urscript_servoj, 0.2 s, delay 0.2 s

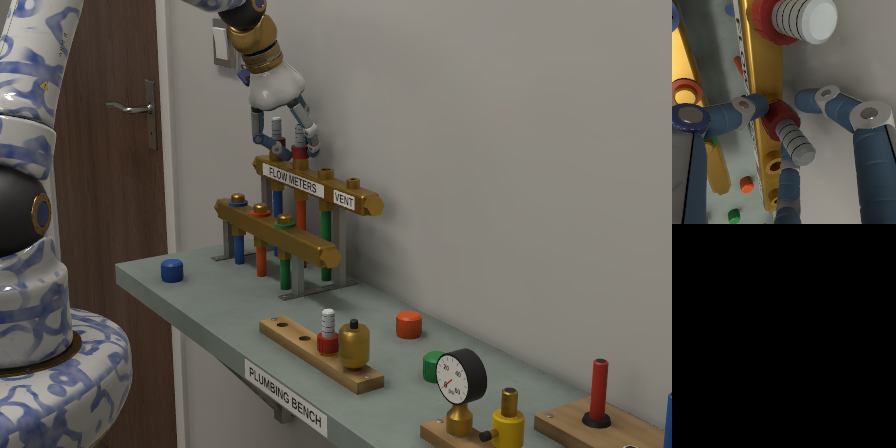R joints -22 28 -27 87 5 46 52, 643 -12 199, 37 -15 -92, 52 -78 34, 32, tips 0 -23 145, 21 6 145, -19 19 146. Torso joints 528. Base. Camera -686 -931 541, 81 52 -28, 54 -84 0
servoj([-0.3922, 0.4807, -0.4761, 1.5121, 0.0832, 0.8114, 0.9014])
rq_move(198)
set_thumb([0.000, -0.023, 0.145])
set_index([0.021, 0.006, 0.145])
set_middle([-0.019, 0.019, 0.146])
set_torso([0.528])
set_base([0.000, 0.000, 0.0000])

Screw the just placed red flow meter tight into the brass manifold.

servoj([-0.3286, 0.4708, -0.3858, 1.5053, 0.0222, 0.8186, 0.5531])
rq_move(190)
set_thumb([0.000, -0.026, 0.147])
set_index([0.023, 0.012, 0.146])
set_middle([-0.023, 0.013, 0.146])
set_base([0.000, 0.000, 0.0003])
